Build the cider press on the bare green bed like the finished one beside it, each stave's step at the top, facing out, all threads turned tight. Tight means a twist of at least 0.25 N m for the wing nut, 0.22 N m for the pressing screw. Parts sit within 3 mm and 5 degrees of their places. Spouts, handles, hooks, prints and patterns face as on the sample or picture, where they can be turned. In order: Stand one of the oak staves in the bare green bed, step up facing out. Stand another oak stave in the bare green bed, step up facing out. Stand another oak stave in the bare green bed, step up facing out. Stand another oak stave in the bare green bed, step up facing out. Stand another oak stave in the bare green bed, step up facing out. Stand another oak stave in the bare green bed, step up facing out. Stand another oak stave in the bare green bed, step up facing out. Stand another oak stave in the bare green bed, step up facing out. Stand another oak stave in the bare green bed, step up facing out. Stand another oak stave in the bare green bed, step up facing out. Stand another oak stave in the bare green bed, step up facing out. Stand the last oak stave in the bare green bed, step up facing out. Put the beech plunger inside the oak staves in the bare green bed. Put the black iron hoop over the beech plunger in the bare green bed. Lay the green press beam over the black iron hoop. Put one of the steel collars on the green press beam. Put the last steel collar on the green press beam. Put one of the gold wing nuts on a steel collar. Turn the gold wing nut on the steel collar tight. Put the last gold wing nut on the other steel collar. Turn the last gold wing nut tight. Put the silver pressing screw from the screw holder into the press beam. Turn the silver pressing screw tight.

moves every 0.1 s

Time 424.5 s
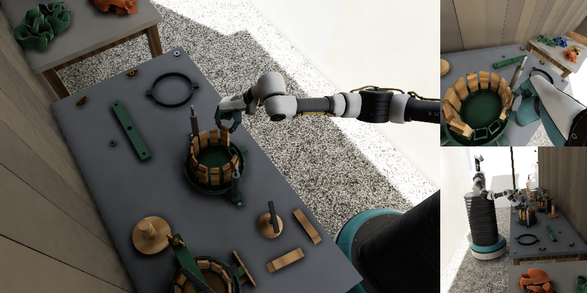C561 R501734398484594470411499545013t515527624i515565625m507545562r490542556l478542551e612702397

R502501499500501501500
R502504499
R502506499501501501500
R502506500
R502507500
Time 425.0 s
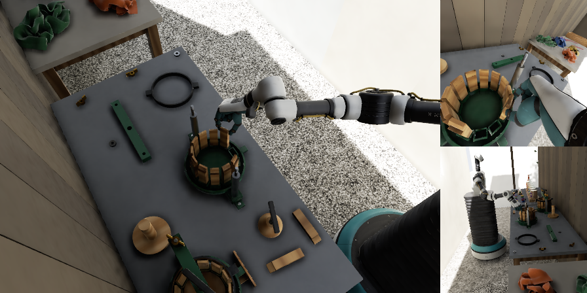C561 R501737398482594471411498546013t515527624i515565625m507545562r490542556l478542551e613704397

R502508500
R502509499
R502509499
R502506500
R502501500
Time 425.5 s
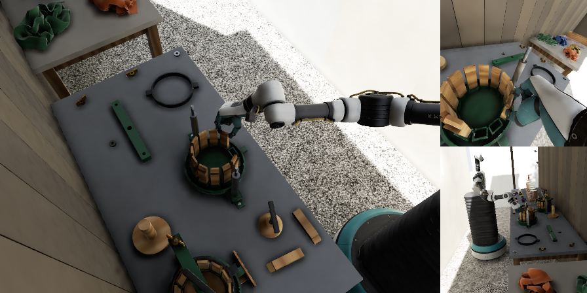C561 R501741398482594471411497546013t515527624i515565625m507545562r490542556l478542551e613705395

hold
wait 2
Rt500506499i501494499
Rt499500500i500500501
Rt500498500i500502500
Rt500497500i500503500
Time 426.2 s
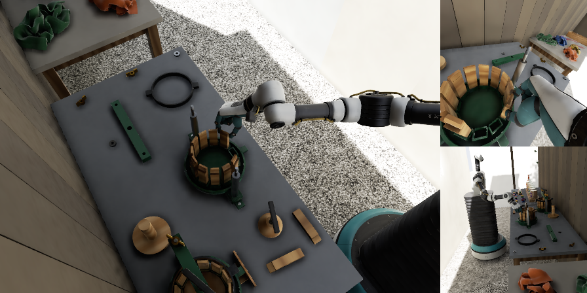C561 R502741398482594471411498546015t515526624i515567626m507545562r490542556l478542551e613705396

Ri500502499
hold
Rt500499500m500500501r500500501l500500501
hold
R503494501m500499503r500499502
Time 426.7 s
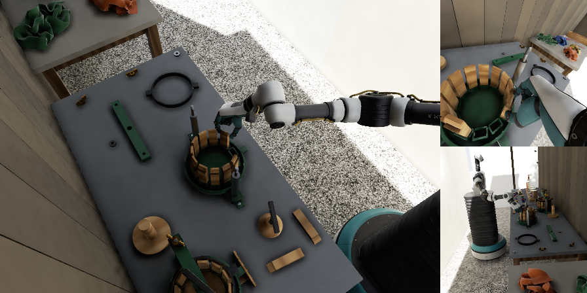C561 R502741398482594471411497546018t515524624i515569625m507545563r490542556l478542551e613705395

R505487505i500501500m500499505r500500503l501498503
R508478507m500499507r500499503l500499503
R511471508m500500506l501498505
R517470498501497499500t500497500i500503500m499500505r500497504
R526475481504493498500m499500502l501499504
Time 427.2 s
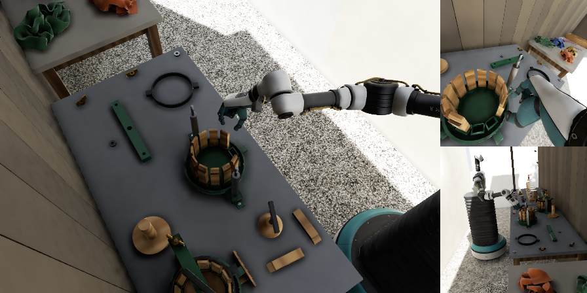C561 R505732401483594472411497545019t515523624i515571625m507544571r490540561l479539557e617701404

R534484464506489497500m500500502r500500502l500500502
R538492455507487496500m500500502r500500502l500500502
R537500453507486496500
R536505453508485497500r500500502
R535509453508484497500
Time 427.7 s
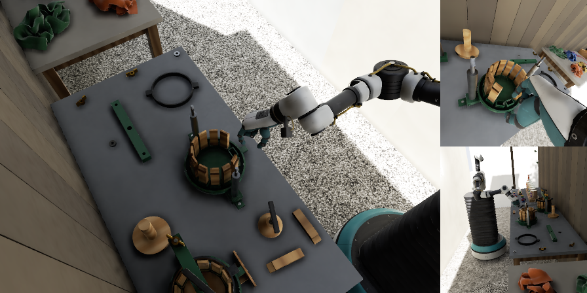C561 R524730379493598482403497523022t514521624i515573625m506543574r491539565l479539559e624695415

R535511453507483497500
R535513454506483498500r500501501
R535515455506484499500
R535517455506484499500
R534518455505484499500
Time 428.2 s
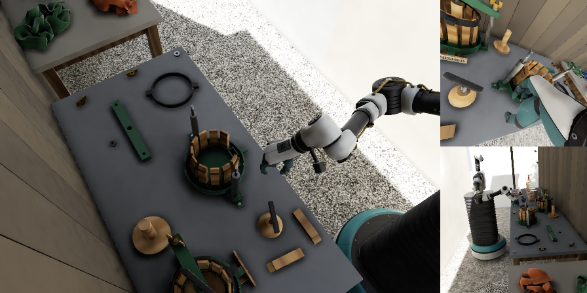C561 R540738358499600492400499496022t514521624i515573625m506543574r491540566l479539559e629708410

R534518455505484500500
R534519457504484500500
R535520456503484500500
R535521457503484500500
R535521457502484501500
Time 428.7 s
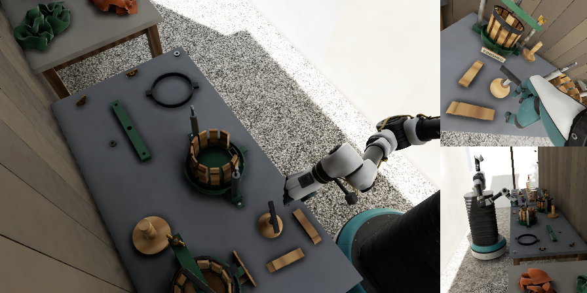C561 R557748337500600498405500470022t514521624i515573625m506543574r491540566l479539559e638731391

R535522458502484501500
R532521460501485500500
R529519465501487500500
R522516473500490500500
R515513482500494500500
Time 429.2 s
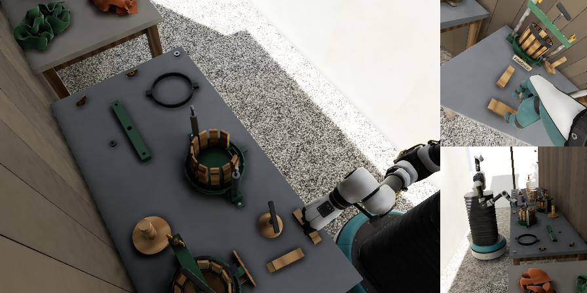C561 R570758321500600500413499450022t514521624i515573625m506543574r491540566l479539559e653744368

R508509490
R504506495
R503504498
hold
hold
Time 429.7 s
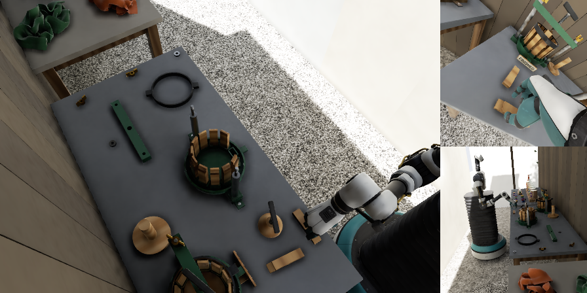C561 R572761319500600500414500449022t514521624i515573625m506543574r491540566l479539559e657745365

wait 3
R500498500500499500500
R499498500
hold
hold
R501499499
hold
R501500499
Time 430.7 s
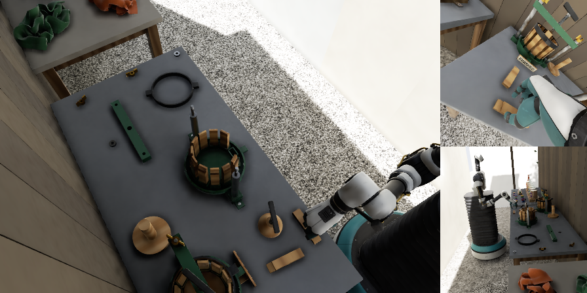C561 R571761319500600499414500449022t514521624i515573625m506543574r491540566l479539559e656745365

R501504499500501500500
R502509500
R502514500
R502515500
R501514499
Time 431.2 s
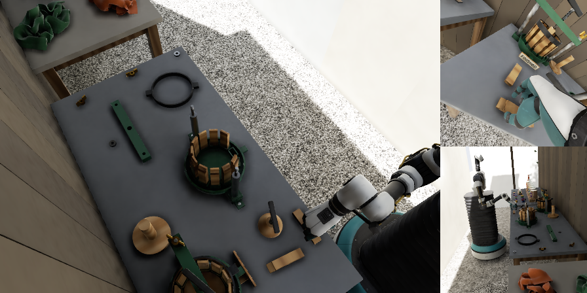C561 R571766319500600499414500449022t514521624i515573625m506543574r491540566l479539559e659745365

R501511499
R501507499
hold
R501499500
Rt501505500i500496500
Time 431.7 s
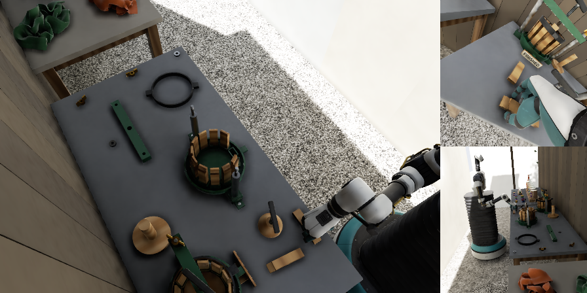C561 R572770319500600499414500449022t514521624i515573625m506543574r491540566l479539559e660745365

hold
hold
Rt500504500i500497500
Ri500497500
Rt500503500i500497500
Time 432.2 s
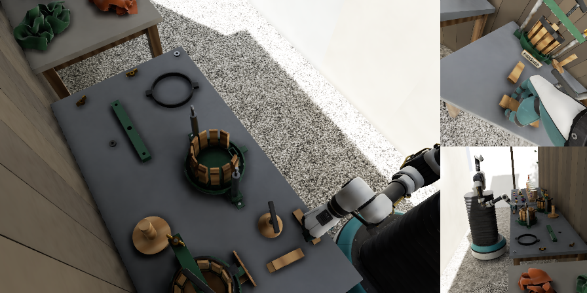C561 R572770319500600499414500449013t515527624i515568625m506543574r491540566l479539559e660745365

Rt500499500i500501500
Rt500501500i500499500m500500499r499500499l500500499
R501497499
R500491500501500501500m500500498r500500498
R499483502502500501500
R497475505503500502500t500502500i500498500l501500499
R496472509504500502500
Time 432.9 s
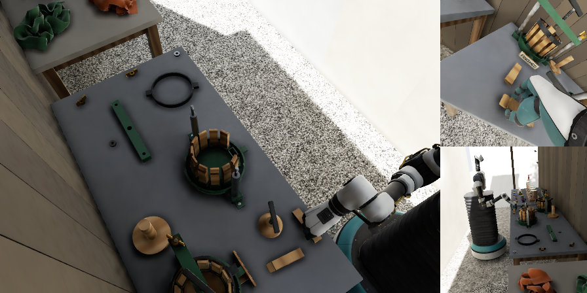C561 R571765320499600502414500449014t515527625i515568625m506543572r490540564l479539558e658745365

R494471512504500502500
R491473515504500502500t500503499i500498499
R489475518504500502500
R489479520504500502500
R490483519503500502500t500502500
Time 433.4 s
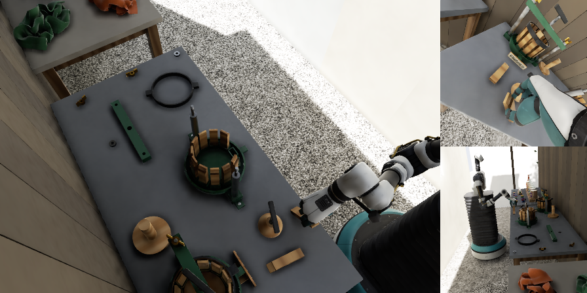C561 R566753328495600508414500449013t515528624i515568625m506543572r490540564l479539558e649741373

R491488516
R495493510502500501500
hold
hold
hold
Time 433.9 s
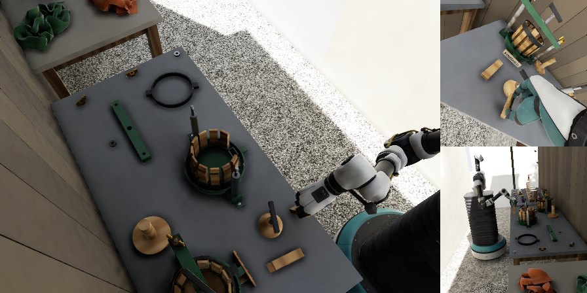C561 R564750333494599511414500449013t515528625i515568625m506543572r490540564l479539558e646739380

hold
Rt500506498i500494499
R500497500t501511497i501489498m500500497r500501498l500501498
R498490502499501500500t501513496i502487497r500500497
R495482506499504500500i502487497m500500497l500500498
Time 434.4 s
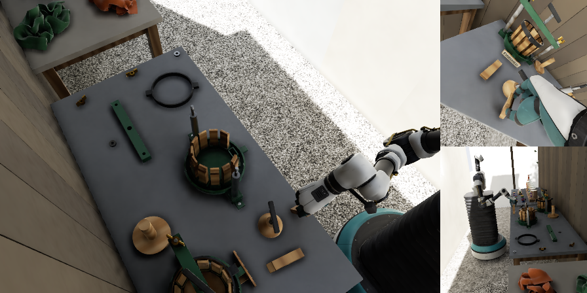C561 R563748334494599510413500450011t515529624i516567625m506543569r490540562l479540556e645738380

R489475513497509499500m500500497r500500497l500500498
R483473520496515498500m500500497l500501498
R478475526495519498500m500500497r500500497l501501498
R477479527494520498500
R477483527494520499500m500500497r499501498l500501498
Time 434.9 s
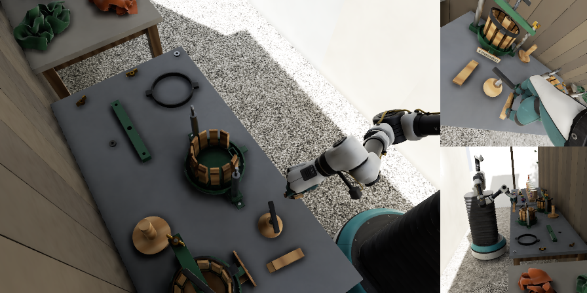C561 R554738344499600503403500475011t515529624i516567625m506543565r491540558l479541553e634727394

R478486527494520499500
R477487527494521499500
R477488527493521500500m500502499r500501499l500501499
R477490527494521501500
R478491527494520501500
